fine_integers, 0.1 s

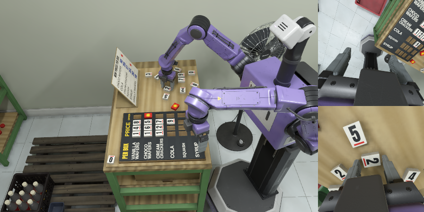R 364 -544 43, 0 0 -100, 68 -73 0, 54. L 500 100 404, 0 0 -100, 0 -100 0, 94. Base. Camera 801 624 1262, -20 -63 -75, -93 35 -5
36418,-54379,4251,-29226,-11446,61,5376,50000,10004,40372,31409,-9,11,9400,0,0,0

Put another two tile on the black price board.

36421,-54389,3129,-29289,-11471,-19,5376,50014,10007,40368,31411,-8,9,9400,2,0,2
